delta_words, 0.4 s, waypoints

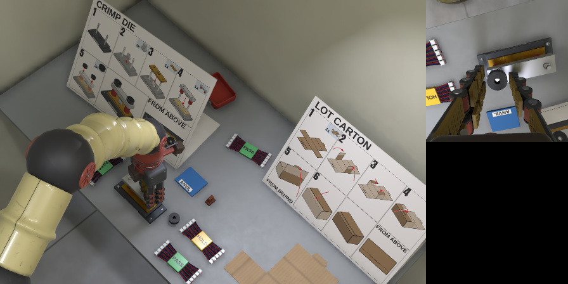R -67 1619 811, 0 100 0, -55 0 83, 35. Base. Camera 2489, 5 86 51, 100 -6 0

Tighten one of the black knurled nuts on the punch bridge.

R down 1 ccw 17 close 19
